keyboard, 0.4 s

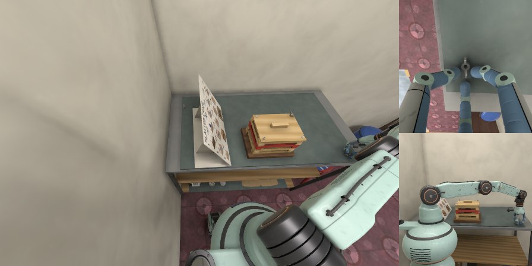R 827 711 322, 0 100 0, 42 0 91, 21, tips 0 -19 146, 16 9 147, -16 9 146. Base. Camera 737, 0 84 54, 100 0 0

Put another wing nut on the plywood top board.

> x12 thumb 0 10 -3 index -7 -4 -4
